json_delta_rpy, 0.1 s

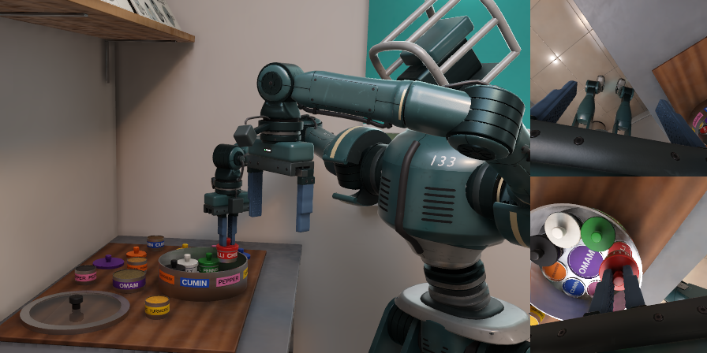R 240 -468 974, 0 0 -100, -100 -1 0, 14. L 460 4 1154, 0 0 -100, 0 -100 0, 110. Base. Camera 1039 723 1361, -60 -78 -15, -80 61 3

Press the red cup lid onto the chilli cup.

{"right": {"position": {"x": -0.6, "y": 0.6, "z": -10.7}, "grip": 0.00}}
